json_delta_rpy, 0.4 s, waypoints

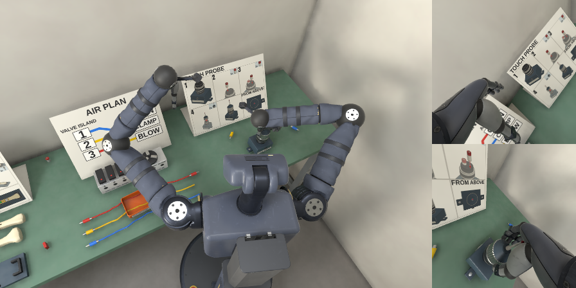R 458 -167 127, 1 1 -100, 63 -78 0, 57, tips 15 11 125, 21 82 126, 4 83 126, -13 83 122, -28 85 109. L 514 222 326, 0 0 -100, -100 0 0, 96, tips 15 12 123, 21 -106 124, 4 -106 125, -13 -107 122, -28 -104 102. Base. Camera -262 183 1170, 53 -10 -84, -10 -99 5

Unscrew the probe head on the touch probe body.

{"right": {"position": {"x": 0.9, "y": 0.1, "z": -0.1}, "rotation": {"roll": -0.3, "pitch": 0.2, "yaw": -49.5}, "thumb": {"thumb_x": -0.2, "thumb_y": 0.0, "thumb_z": 0.0}, "index": {"index_x": 0.0, "index_y": 0.3, "index_z": 0.0}, "middle": {"middle_x": 0.1, "middle_y": 0.7, "middle_z": 0.0}, "ring": {"ring_x": 0.0, "ring_y": 0.2, "ring_z": 0.0}, "little": {"little_x": 0.0, "little_y": 0.1, "little_z": 0.0}}, "left": {"position": {"x": 0.3, "y": -0.5, "z": 0.0}}}
